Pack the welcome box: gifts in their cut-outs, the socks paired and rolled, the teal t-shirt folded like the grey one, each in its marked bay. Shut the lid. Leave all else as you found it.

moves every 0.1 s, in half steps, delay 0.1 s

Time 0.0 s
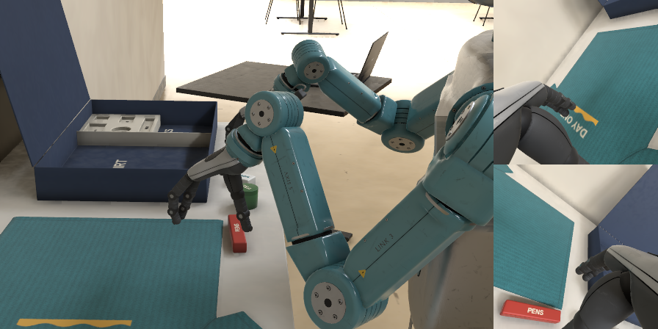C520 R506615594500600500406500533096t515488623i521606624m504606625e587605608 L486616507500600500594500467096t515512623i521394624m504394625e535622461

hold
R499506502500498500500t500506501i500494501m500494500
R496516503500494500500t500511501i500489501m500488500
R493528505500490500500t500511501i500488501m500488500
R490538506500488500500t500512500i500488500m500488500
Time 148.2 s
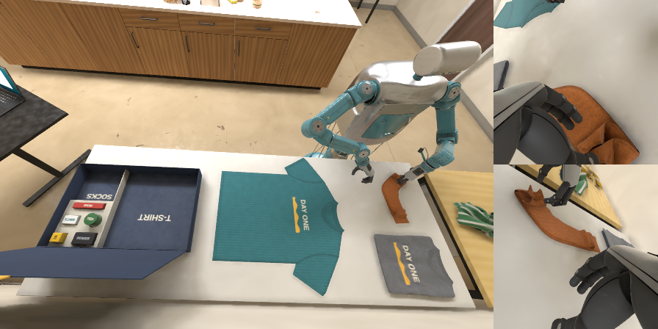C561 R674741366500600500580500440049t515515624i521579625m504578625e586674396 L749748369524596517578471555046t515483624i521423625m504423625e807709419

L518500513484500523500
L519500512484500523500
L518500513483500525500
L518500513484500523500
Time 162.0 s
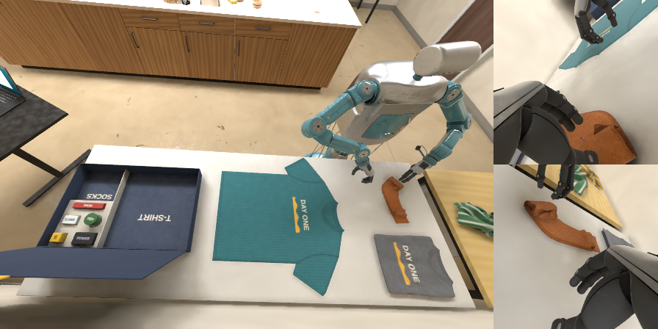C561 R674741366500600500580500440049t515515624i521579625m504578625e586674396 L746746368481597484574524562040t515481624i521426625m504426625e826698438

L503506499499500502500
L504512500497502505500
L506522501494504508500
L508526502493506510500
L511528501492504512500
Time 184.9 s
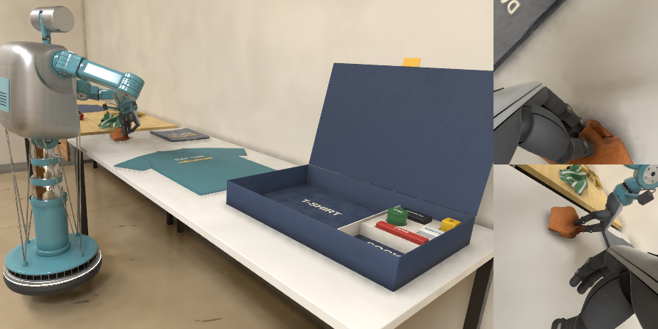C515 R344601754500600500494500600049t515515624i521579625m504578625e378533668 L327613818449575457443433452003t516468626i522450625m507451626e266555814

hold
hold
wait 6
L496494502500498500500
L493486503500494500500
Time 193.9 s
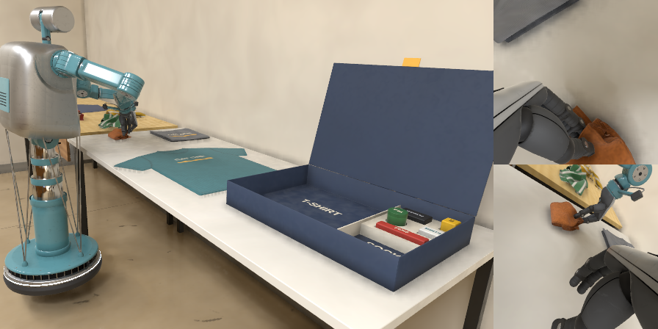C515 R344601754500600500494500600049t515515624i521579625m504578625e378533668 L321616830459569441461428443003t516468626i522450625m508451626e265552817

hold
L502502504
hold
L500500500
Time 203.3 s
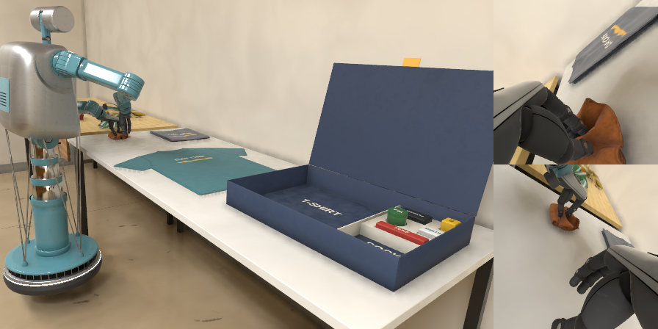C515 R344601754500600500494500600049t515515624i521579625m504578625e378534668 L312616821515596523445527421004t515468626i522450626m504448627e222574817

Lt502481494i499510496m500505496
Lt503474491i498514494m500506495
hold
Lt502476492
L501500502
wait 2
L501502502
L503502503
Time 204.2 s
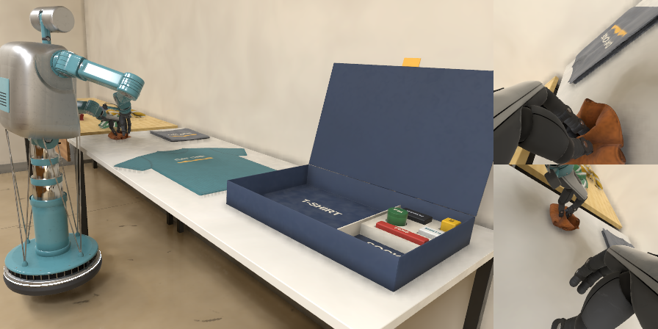C515 R344601754500600500494500600049t515515624i521579625m504578625e378534668 L312616821515596522445527421002t515466625i522450626m503449625e222574817

hold
hold
L501500502
hold
L501502502
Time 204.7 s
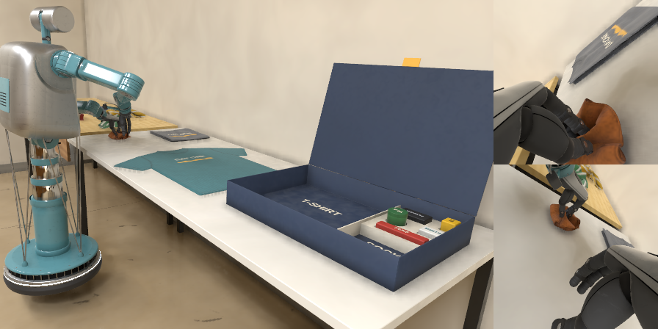C515 R344601754500600500494500600049t515515624i521579625m504578625e378534668 L312616822515596523445527421002t515466625i522450626m503449625e222574817

L501502502
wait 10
L501498502498500501500
L501494502494500502500
L502492504490500507500e508488514
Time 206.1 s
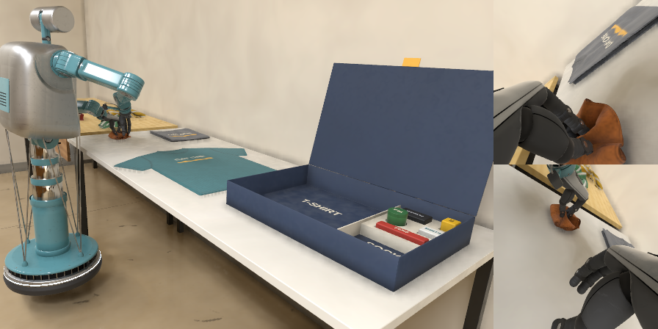C515 R344601754500600500494500600049t515515624i521579625m504578625e378534668 L312616822515596522445527421002t515466625i522450626m503449625e222574817

L502488504489500509500
L502486504489500509500
L503486503486500508500
L503488501486500508500
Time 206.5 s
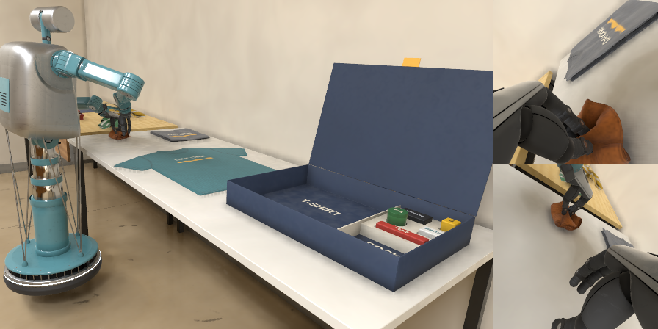C515 R344601754500600500494500600049t515515624i521579625m504578625e378534668 L312614822510598515444518419002t515466625i522450626m503449625e224571820

L503486503486500508500
L502486504487500510500
L501486502487500510500
L503486501489500509500
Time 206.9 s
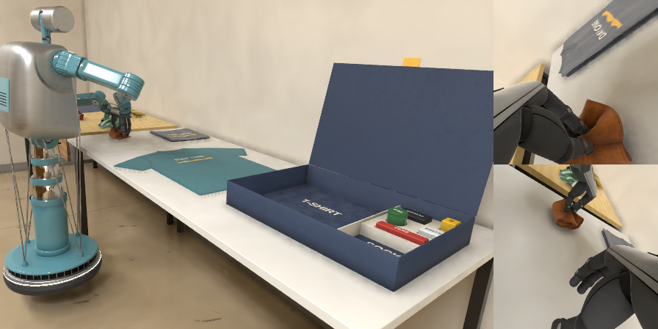C515 R344601754500600500494500600049t515515624i521579625m504578625e378534668 L313611822502600503443504418002t515466625i522450626m503450625e226570821

L503486503488500507500
L502488504488500507500m501506497
L501490502490500507500
L500492500492500506500
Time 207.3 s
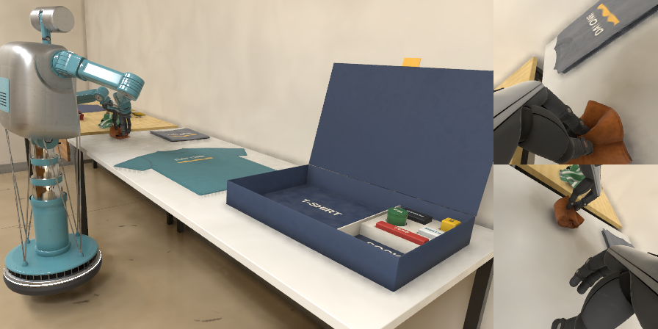C515 R344601754500600500494500600049t515515624i521579625m504578625e378534668 L313608823496600495444494418002t515466625i522450626m503450625e229568823

L501494502495500504500
L501496502
L500498500498500501500
hold
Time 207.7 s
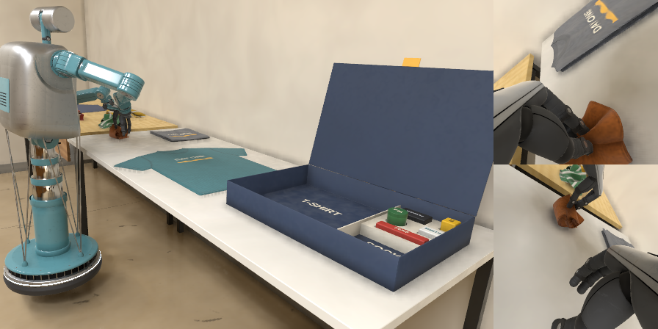C515 R344601754500600500494500600049t515515624i521579625m504578625e378534668 L313607822494599492444490418002t515466625i522450626m503450625e231567823

hold
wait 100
L499500498496500502500
L498500494493500505500
L494500492490500507500
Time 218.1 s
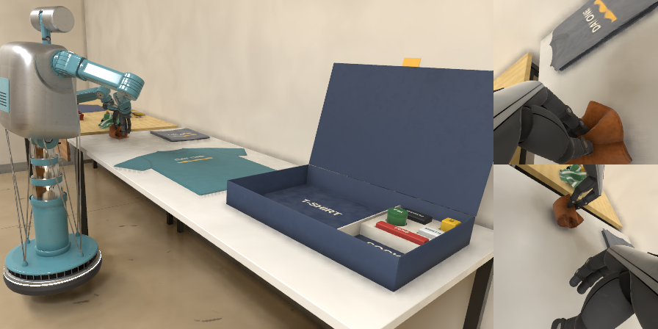C515 R344601754500600500494500600049t515515624i521579625m504578625e378534668 L312607822493599489444487418001t515466625i522450626m503450625e231567823

L493498490488500507500
L493498490487500510500
L493498490485500511500
L493500488485500511500
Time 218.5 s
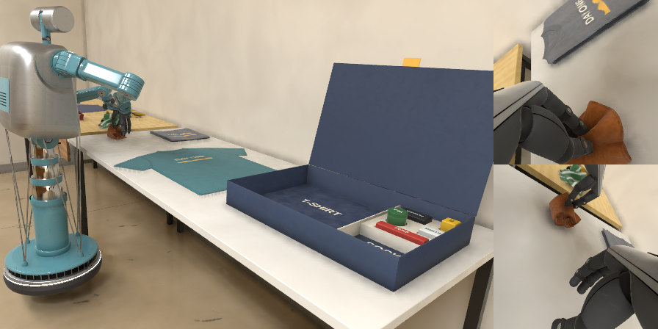C515 R344601754500600500494500600049t515515624i521579625m504578625e378534668 L311607820487597481445477420001t515466625i522450626m503450625e232567823

L491498489485500511500
L492498491485500511500e509492505
L493498490485500511500
L493498488485500511500m501506497
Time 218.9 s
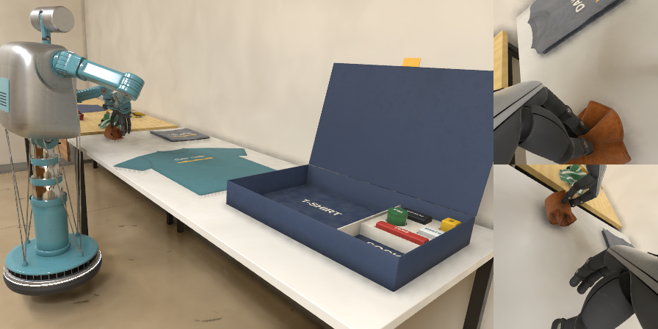C515 R344601754500600500494500600049t515515624i521579625m504578625e378533668 L309606817479593470447464423001t515466625i522450626m503450625e234566824

L493500488484500509500
L493500490486500508500
L492500491487500510500
L494500492485500511500
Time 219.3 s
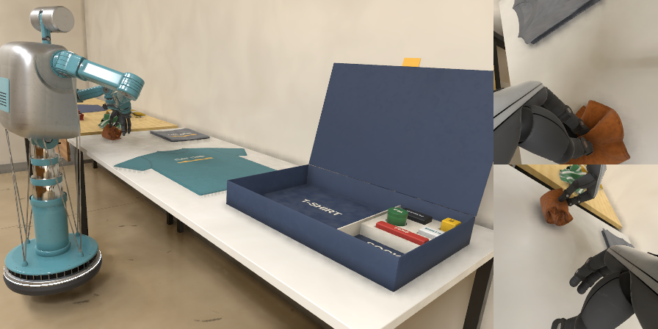C515 R344601754500600500494500600049t515515624i521579625m504578625e378533668 L307606814473588461450452428001t515466625i522450626m504450625e236565823

L497500493485500511500
L498502494485500511500
L497504499487500510500
L498504501486500508500e511492504
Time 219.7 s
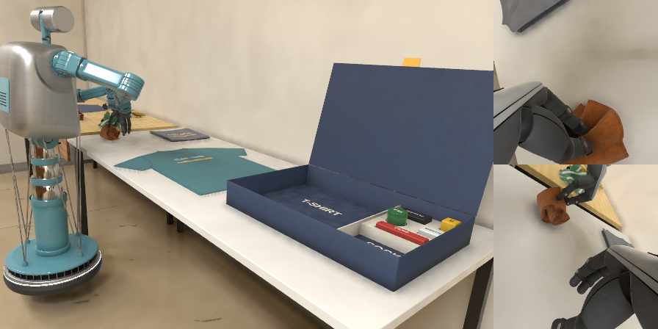C515 R344601754500600500494500600049t515515624i521579625m504578625e378533668 L306606812467582452454442433001t515466625i522450626m504450625e238565823

L499504498484500509500
L499504498485500511500e514486507
L499504498487500510500
L500504500487500510500e514484507
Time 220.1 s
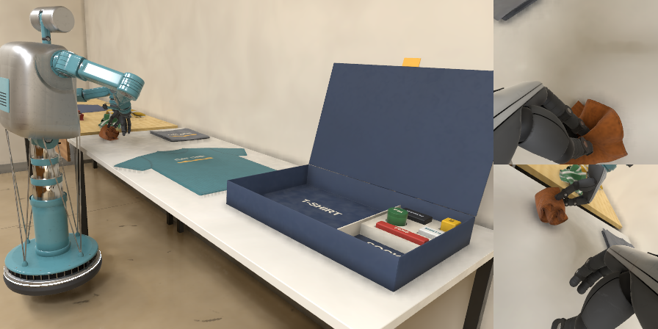C515 R344601754500600500494500600049t515515624i521579625m504578625e378534668 L305606812461572443459431440001t515466625i522450625m504450625e241563824

L499504498484500509500
L499504498484500509500e515486504
L499506498487500510500
L502510504487500510500
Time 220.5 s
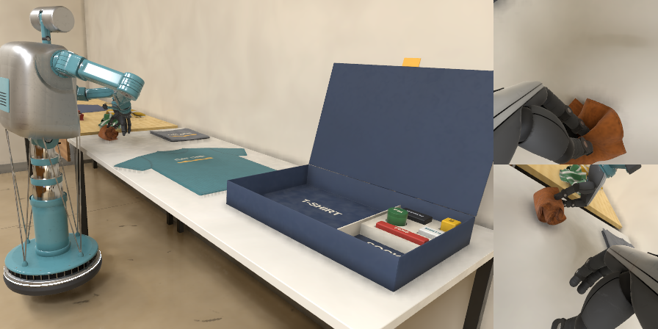C515 R344601754500600500494500600049t515515624i521579625m504578625e378533668 L305607811456563436464422448001t515466625i522450625m504450625e244560825

L505516507486500508500
L512520519488500507500
L519522529492500506500
L524518535
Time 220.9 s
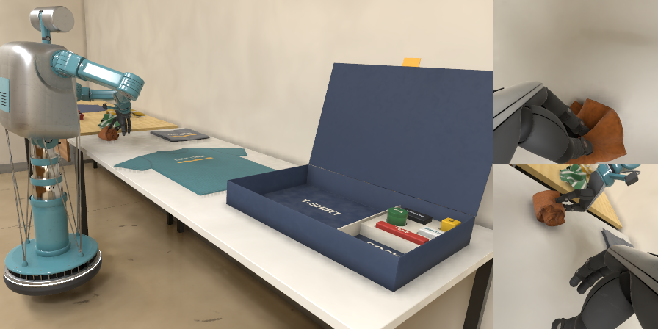C515 R344601754500600500494500600049t515515624i521579625m504578625e378533668 L307610814452553430470415456001t515466625i522450625m504450625e250559823

L527512536
L523512533
L520512531
L515510524
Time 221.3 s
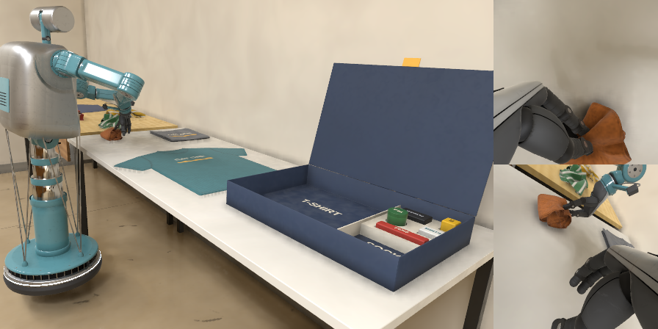C515 R344601754500600500494500600049t515515624i521579625m504578625e378533668 L312613821452552430470415457001t515466625i522450625m504450625e259554821

L511508515
L506504508
hold
hold
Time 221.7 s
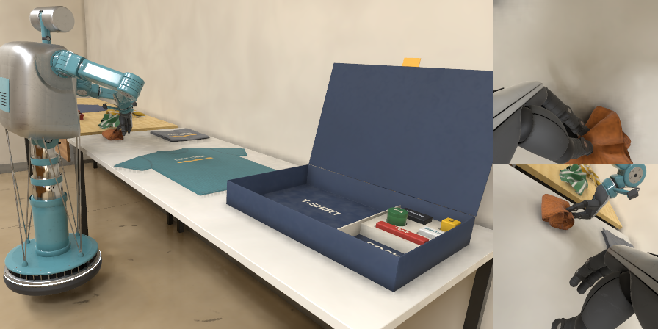C515 R344601754500600500494500600049t515515624i521579625m504578625e378533668 L314614824452553430470415457001t515466625i522450625m504450625e266550818

hold
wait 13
L500500500502500499500
L499500498504500498500t502484494i498506497m501500499
L499500498504500498500t501497498i499492500m500490500
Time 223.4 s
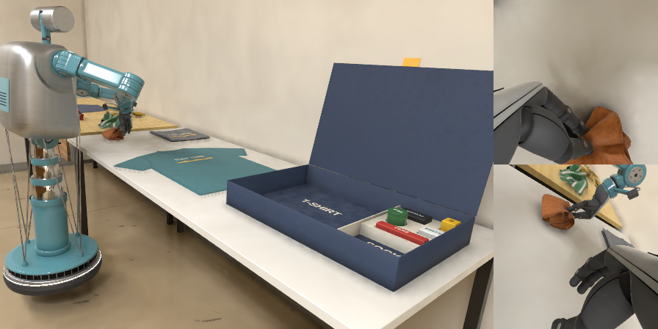C515 R344601754500600500494500600049t515515624i521579625m504578625e378533668 L314614824452553430470415456001t515466625i522450625m504450625e265550818

L500500500503500497500t500506499i499484501m500487500
L501498502505500496500t501508500i500482501m500485501
L502496504508500494500t500509500i500488499m500491501
L502494506512500493500t500504500i500496499
